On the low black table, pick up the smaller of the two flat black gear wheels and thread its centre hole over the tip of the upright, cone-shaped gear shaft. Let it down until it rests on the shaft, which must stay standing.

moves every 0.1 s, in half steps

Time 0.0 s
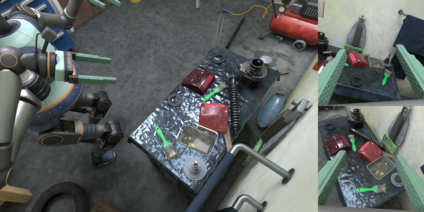C558 R453602344581552526534494406080e383609272 L433617456576508436443461428080e336660507

hold
R506504502
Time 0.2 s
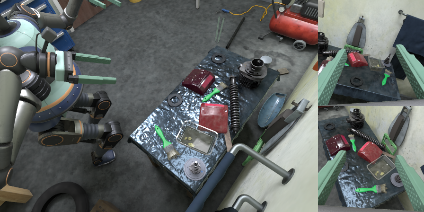C558 R453602344581552526534494406080e383609272 L433617456576508436443461428080e336660507

R515508506500498500500
R530520512500496500500
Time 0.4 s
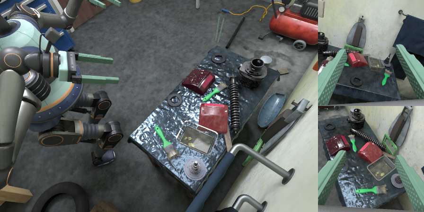C558 R456603345581552527535494407080e383608272 L433617456576508436443461428080e336660507

R547532517500494500500
R558548523499492502500
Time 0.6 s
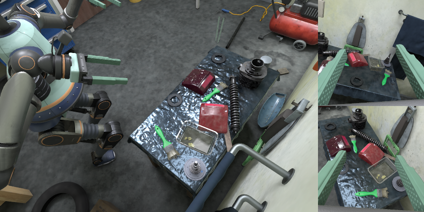C558 R461607347580553529538494408080e384608272 L433617456576508436443461428080e336660507

R562562527499490502500
R560572528500486500500
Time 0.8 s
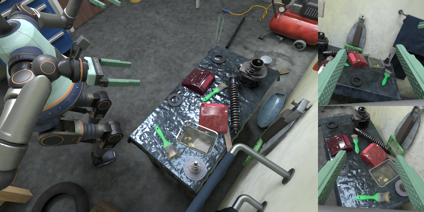C558 R468615350578553532542494409080e387607273 L433617456576508436443461428080e336660507

R555576529502486501497
R549582528501486503500
